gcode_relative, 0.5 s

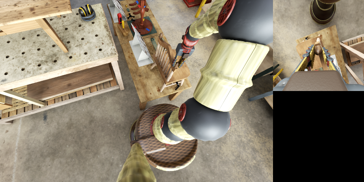R 438 -214 516, 0 0 -100, 22 98 0, 27. Base. Camera 32 178 1236, 35 -8 -93, -23 -97 0

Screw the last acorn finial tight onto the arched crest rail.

G91 G1 X0.4 Y0.3 Z0.8 A0.0 B-0.1 C-3.9 S37.5
